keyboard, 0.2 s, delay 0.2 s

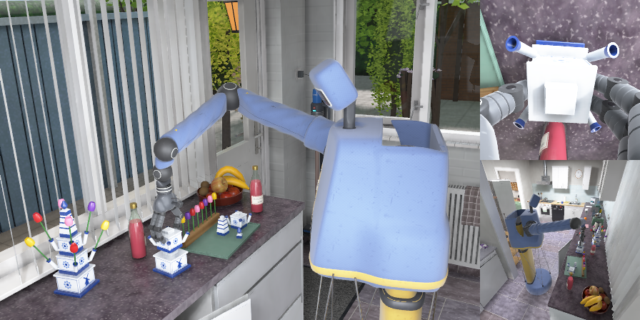R -326 849 1813, 0 100 0, -59 0 -81, 67, tips 0 -45 176, 15 44 178, -15 44 178. Base. Camera 1950, -1 29 96, 100 5 0

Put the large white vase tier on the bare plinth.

> f3 w1 x15
